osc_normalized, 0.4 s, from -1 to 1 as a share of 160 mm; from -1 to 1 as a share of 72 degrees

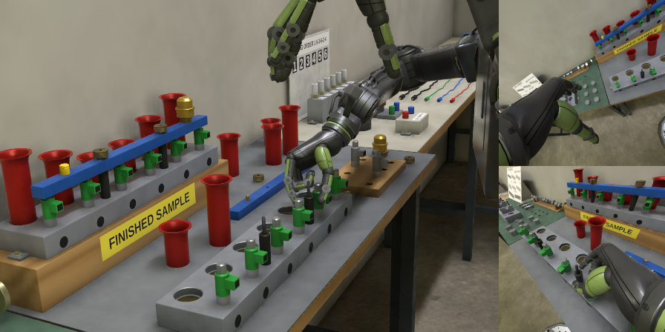R 383 -34 87, -13 64 -76, 98 19 -1, 16, tips 15 25 124, 15 69 126, 7 43 71, -10 40 63, -22 40 56. L 281 383 396, 0 0 -100, -100 0 0, 96, tips 15 12 123, 21 -106 124, 4 -106 125, -13 -107 122, -28 -104 102. Base. Camera 197 1100 519, 24 -92 -30, -97 -24 -4

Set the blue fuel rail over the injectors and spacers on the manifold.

[-0.003, -0.025, 0.126, 0.000, 0.000, 0.000, 0.66, 0.000, 0.000, 0.000, 0.000, 0.000, 0.000, -0.006, 0.009, 0.013, 0.001, -0.001, 0.006, -0.003, 0.001, 0.008, 0.000, 0.000, 0.000, 0.000, 0.000, 0.000, -1.00, 0.000, 0.000, 0.000, 0.000, 0.000, 0.000, 0.000, 0.000, 0.000, 0.000, 0.000, 0.000, 0.000, 0.000, 0.000, 0.000, 0.000, 0.000]
